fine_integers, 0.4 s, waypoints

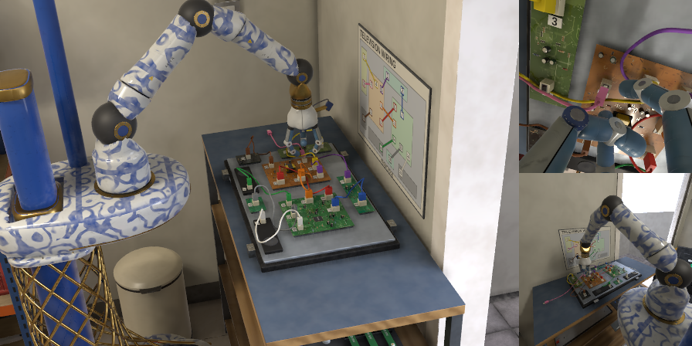R 581 120 79, 4 10 -99, -26 -96 -11, 36, tips 0 28 102, 21 12 147, -21 12 147. Base. Camera 104 -1693 1053, 16 86 -49, 97 -22 -6
58071,12029,7866,-30101,3940,-437,3550,0,2796,10217,2142,1205,14690,-2146,1226,14711,0,0,0

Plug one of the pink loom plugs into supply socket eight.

58008,12296,7850,-30441,3044,-355,3558,0,2802,10210,2115,1204,14682,-2151,1241,14706,3,2,0
